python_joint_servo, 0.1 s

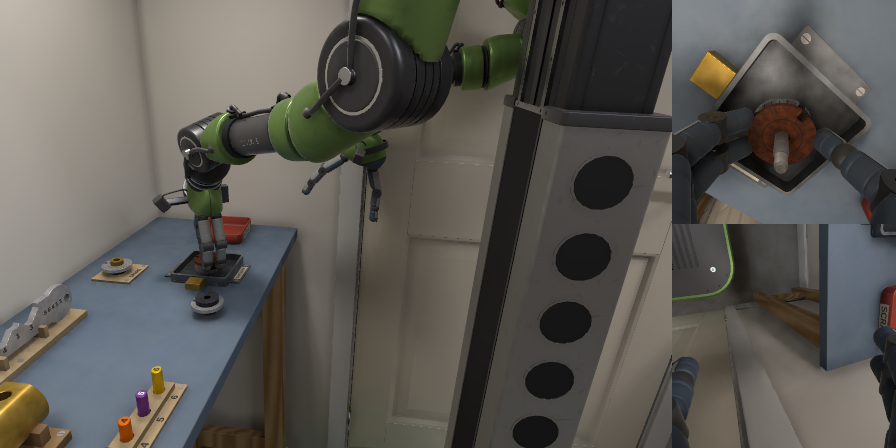R joints 0 -42 123 0 -101 0, 201 -222 112, 35 0 -94, 94 0 35, 126, tips 0 -75 146, 12 74 147, -12 74 147. L joints -38 5 72 18 -39 153, 433 -79 32, 0 0 -100, 57 -82 0, 43, tips 0 30 145, 12 -30 146, -12 -30 146. Torso joints 818. Base. Camera 139 626 385, 8 -93 -36, -99 -10 4
right.servo_j([0.004, -0.732, 2.149, -0.004, -1.762, -0.009])
right.gripper.move(0.126)
right.move_thumb(0.000, -0.075, 0.146)
right.move_index(0.012, 0.074, 0.147)
right.move_middle(-0.012, 0.074, 0.147)
left.servo_j([-0.657, 0.085, 1.257, 0.309, -0.689, 2.665])
left.gripper.move(0.043)
left.move_thumb(0.000, 0.030, 0.145)
left.move_index(0.012, -0.030, 0.146)
left.move_middle(-0.012, -0.030, 0.146)
torso.move(0.818)
base.move(0.000, 0.000, 0.000)

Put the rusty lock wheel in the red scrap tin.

right.servo_j([0.003, -0.732, 2.149, -0.003, -1.762, -0.008])
left.servo_j([-0.655, 0.071, 1.315, 0.295, -0.731, 2.682])
left.gripper.move(0.028)
left.move_thumb(0.000, 0.021, 0.143)
left.move_index(0.012, -0.023, 0.145)
left.move_middle(-0.012, -0.023, 0.145)
